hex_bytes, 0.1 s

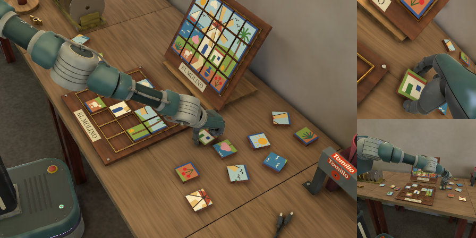R 95 1014 934, 0 100 2, 77 -1 64, 61, tips 15 8 124, 24 84 125, 7 84 125, -10 40 66, -22 39 60. Base. Camera 1848, 0 71 71, 100 -1 0

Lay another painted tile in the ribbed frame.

80080080080080080092B8007ED80180183B80180083B8028008007F3800800800800800800
